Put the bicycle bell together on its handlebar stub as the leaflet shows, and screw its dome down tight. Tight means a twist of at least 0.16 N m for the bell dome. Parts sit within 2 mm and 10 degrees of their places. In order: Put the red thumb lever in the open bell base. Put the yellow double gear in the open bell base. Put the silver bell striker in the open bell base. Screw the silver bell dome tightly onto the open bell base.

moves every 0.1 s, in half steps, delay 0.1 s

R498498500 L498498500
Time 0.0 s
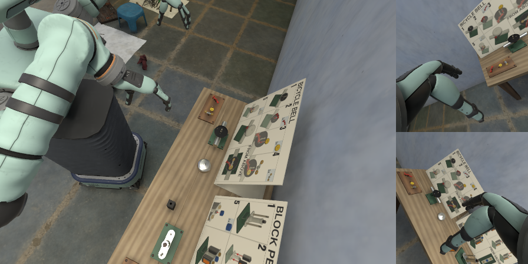C562 R473600325500600500600500496081t513490603i518589604m503590605e420582263 L484604415499600500400499504081t513510603i518411604m503410605e438584483

B500500496
B501498485
L496496500 B502497471
B503495458
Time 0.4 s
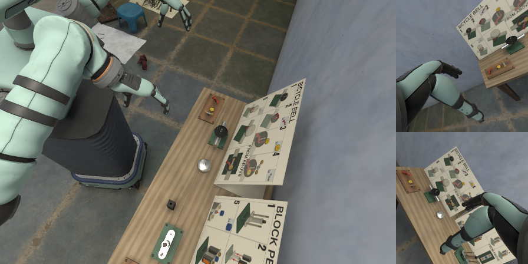C562 R471600320500600500600500491081t513490603i518589604m503590605e415582259 L486604409499600499400499509081t513510603i518411604m503410605e443584479

B503494447
B504493438
B504492432
B504491428
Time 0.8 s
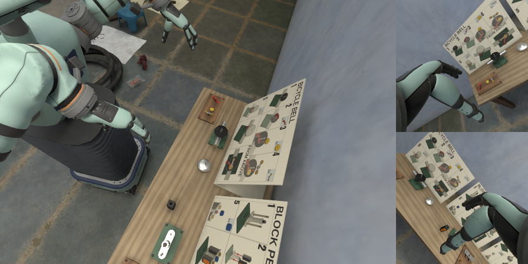C562 R460600297500600500596500473081t513490603i518589604m503590605e394582248 L491604382499600500404499527081t513510603i518411604m503410605e461584459

B504492428
R496496502 B504492431
B504493438
B503494446
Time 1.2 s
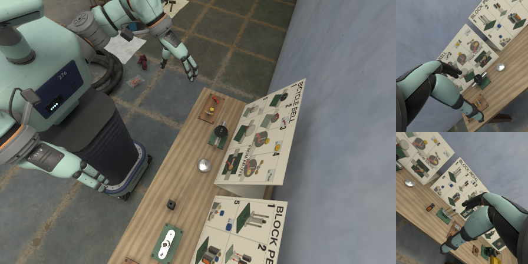C562 R442600274500600500589500454081t513490603i518589604m503590605e368582241 L490604351499600500411499546081t513510603i518411604m503410605e477584433

B503495457
B502496470
B501498485
hold
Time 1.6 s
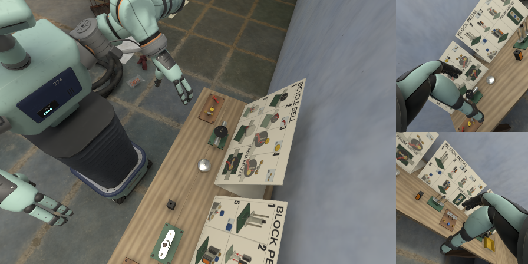C562 R432600265500600500584500445081t513490603i518589604m503590605e355582239 L487604337499600500416499555081t513510603i518411604m503410605e483584420

hold
hold
hold
hold
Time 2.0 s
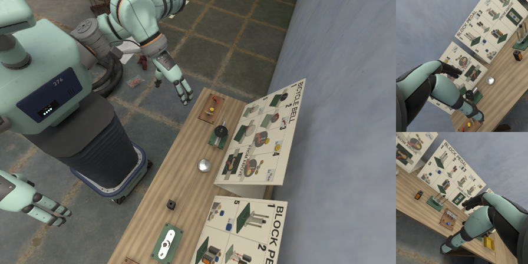C562 R433600266500600500584500445081t513490603i518589604m503590605e355582239 L487604338499600500416499554081t513510603i518411604m503410605e483584420

hold
Lm500501500
Li498500500m500516499
Li496500500m500537488
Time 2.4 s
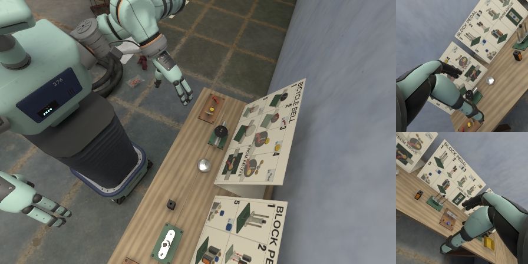C562 R433600266500600500584500445081t513490603i518589604m503590605e355582239 L487604338499600500416499554081t513510603i517411604m503414605e483584420

Li496500500m501548468
Li497500500m502537463
Lm501517472
hold
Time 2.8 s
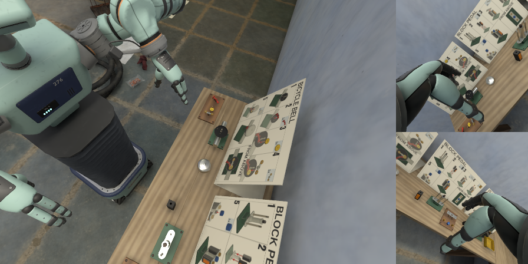C562 R433600266500600500584500445081t513490603i518589604m503590605e355582239 L487604338499600500416499554061t513510603i513411604m505463570e483584420

Lm500502494
Lm500500496
L505508510498494500500t500494501i500505501
L514528525494484500500t500491500i499510498
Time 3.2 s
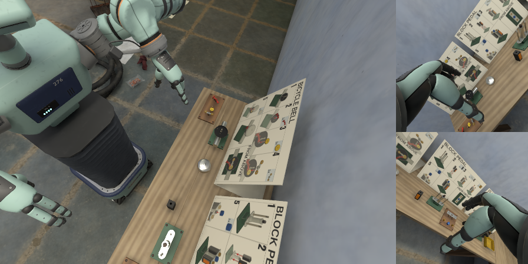C562 R433600266500600500584500445081t513490603i518589604m503590605e355582239 L488605338499600500415500553059t513510604i513412604m505463563e483584421

L525546542490476499500t500488495i500512494
L534560555488470499500t500487488i500513487
L539570561488464499500t500489487i500511488
L541574563488462499500t500489491i500510493
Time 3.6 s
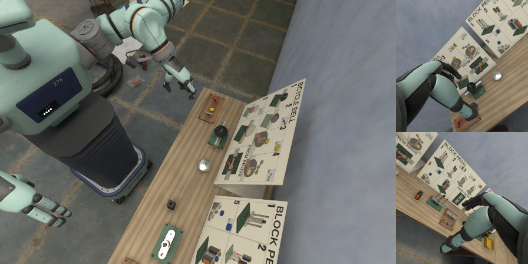C562 R433600266500600500584500445081t513490603i518589604m503590605e355582239 L495618349501600491405504532034t513493595i513430594m505463563e481590434

L541574563488462499500t501489496i501510498
L541572561486462499500t501490498i501510500
L541572561486460497500t501495499i501505500
L541574563488460497500i501504500
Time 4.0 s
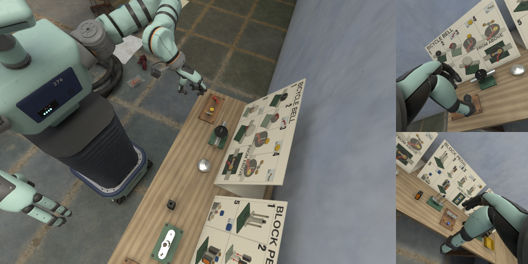C562 R433600266500600500584500445081t513490603i518589604m503590605e355582239 L505635362506598482400507503018t514482591i514441592m505463563e476596446

L541574563488462499500i500502500
L541574563486462499500
L541572563486462497500t500497500
L541572563486460497500t500498500i501504499m500500499
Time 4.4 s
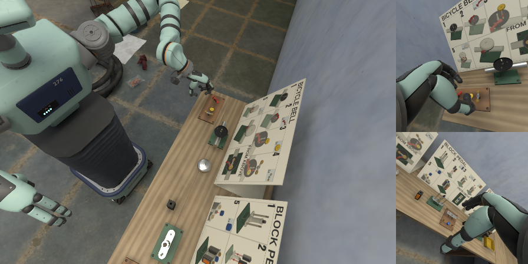C562 R433600266500600500584500445081t513490603i518589604m503590605e355582239 L515652376513596475404506473017t514482590i514442592m505463563e471599453

L541572563486460497500t500491498i502510496m501500497
L541572563488462497500t500499500i500501500m501500500
L541568561488462499500t500499500i499497501m500500501
L540564557488464499500t500502501
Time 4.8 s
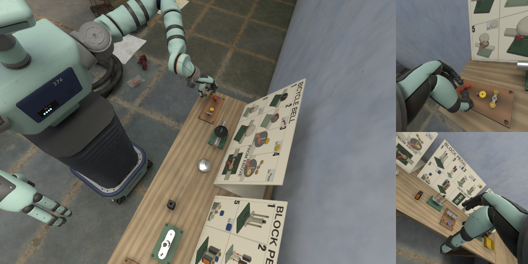C562 R433600266500600500584500445081t513490603i518589604m503590605e355582239 L525668390523593470416503446011t514478590i515446591m506463562e470603456

L532552549490470497500
L525540540492476497500
L516522525494484500500
L505506508498494500500
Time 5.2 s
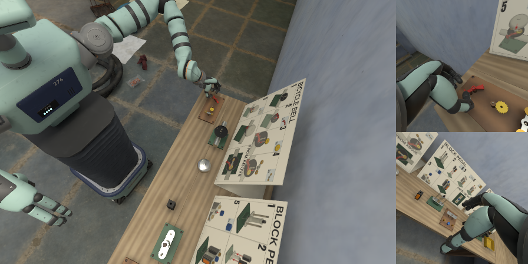C562 R433600266500600500584500445081t513490603i518589604m503590605e355582239 L531678398529591469427499431013t514478591i514443592m505463563e471606456

hold
hold
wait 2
L496494500
hold
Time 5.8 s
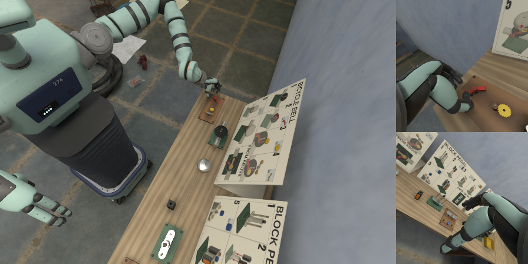C562 R433600266500600500584500445081t513490603i518589604m503590605e355582239 L531678399529591469428500431013t514478591i514443592m505463563e471606456

hold
hold
L498504500
L498512500
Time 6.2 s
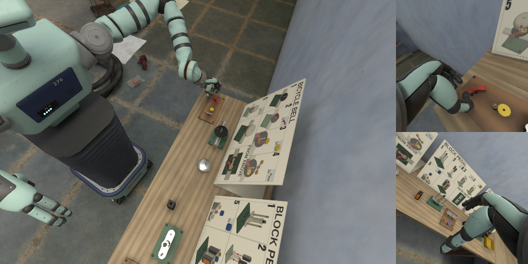C562 R433600266500600500584500445081t513490603i518589604m503590605e355582239 L531678398529591469428500431013t514478591i514443592m505463563e471606455

L498516500
L498516500
L498514500
L498514500t500497500i500503500
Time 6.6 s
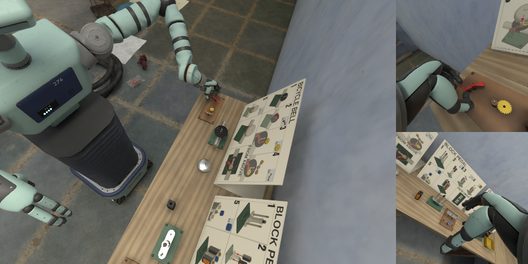C562 R433600266500600500584500445081t513490603i518589604m503590605e355582239 L531682398529591469428500431013t514478591i514443592m505463563e472608455

Lt501495500i501505500
Li501505500
L498496500t500497500i500505500
Lt500498500i500505500
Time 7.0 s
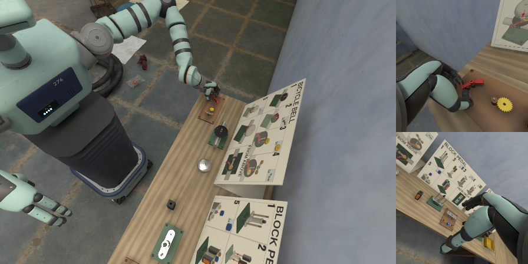C562 R433600266500600500584500445081t513490603i518589604m503590605e355582239 L531684398529591469428500431006t515474591i515448592m505463563e472609454

Li501505500
Lt500502499i500501499
Lt500499499i501502498m500500498
Lt500499498i500502498m500500497
